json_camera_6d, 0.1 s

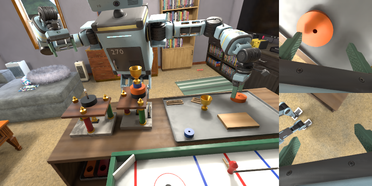R -438 -244 793, 28 90 34, -66 44 -61, 110. L 552 -4 753, 10 86 50, -76 39 -51, 90. Base. Camera 1301, -10 -85 -52
{"right": {"position": [-0.438, -0.244, 0.793], "rotation": [0.697, 0.053, -0.715, -0.658, 0.443, -0.609], "gripper": 0.110}, "left": {"position": [0.552, -0.004, 0.753], "rotation": [0.637, 0.332, -0.696, -0.764, 0.394, -0.511], "gripper": 0.090}, "base": [0.000, 0.000, 0.000]}

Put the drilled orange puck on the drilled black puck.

{"right": {"position": [-0.438, -0.244, 0.793], "rotation": [0.698, 0.053, -0.715, -0.658, 0.443, -0.609], "gripper": 0.110}, "left": {"position": [0.576, -0.001, 0.763], "rotation": [0.658, 0.338, -0.673, -0.747, 0.406, -0.527], "gripper": 0.090}, "base": [0.000, 0.000, 0.000]}
